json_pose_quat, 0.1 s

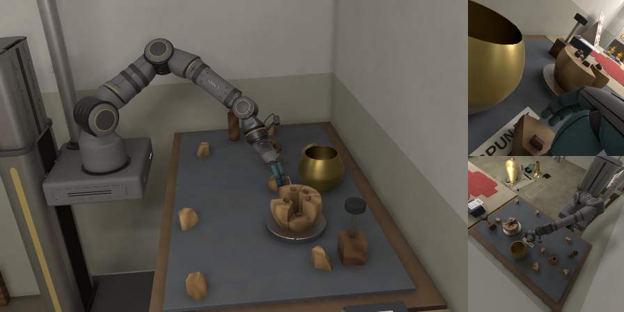R 570 -134 48, 24 0 -97, 18 -98 5, 55, tips 12 6 105, 18 73 106, 3 73 105. Base. Camera 419 -1230 694, 2 89 -46, 100 -6 -5
{"arm": {"position": [0.570, -0.134, 0.048], "rotation": [0.013, 0.988, 0.091, 0.122], "gripper": 0.055, "thumb": [0.012, 0.006, 0.105], "index": [0.018, 0.073, 0.106], "middle": [0.003, 0.073, 0.105]}, "base": [0.000, 0.000, 0.000]}

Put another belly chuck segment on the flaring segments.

{"arm": {"position": [0.570, -0.134, 0.039], "gripper": 0.047, "thumb": [0.012, 0.011, 0.105], "index": [0.018, 0.069, 0.106], "middle": [0.004, 0.068, 0.105]}}
